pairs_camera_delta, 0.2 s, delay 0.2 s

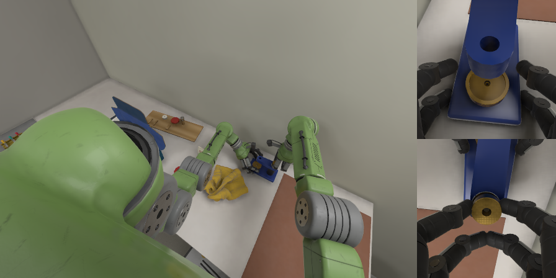R 327 119 767, 1 62 78, 42 -71 56, 22, tips 18 -19 146, 18 20 146, -18 5 140, -18 -5 141. L 251 133 861, 69 67 26, -47 69 -55, 59, tips 18 38 147, 18 -37 146, -18 -44 147, -18 44 147. Base. Head 39 51. Camera 1646, 0 -62 -78

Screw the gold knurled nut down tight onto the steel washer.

R: position x=-2 y=+3 z=-4 rotation rx=-0.1 ry=+11.6 rz=+14.7 grip=-16 thumb thumb_x=+0 thumb_y=+35 thumb_z=-19 index index_x=+0 index_y=-47 index_z=-31 middle middle_x=+0 middle_y=-29 middle_z=-20 ring ring_x=+0 ring_y=+29 ring_z=-20 | L: position x=-1 y=+0 z=+0 rotation rx=+0.4 ry=+0.1 rz=+0.2 grip=+1 thumb thumb_x=+0 thumb_y=+0 thumb_z=+0 index index_x=+0 index_y=+0 index_z=+0 middle middle_x=+0 middle_y=+43 middle_z=-12 ring ring_x=+0 ring_y=-44 ring_z=-12 | base forward=+0 left=+0 turn_left=+0.0
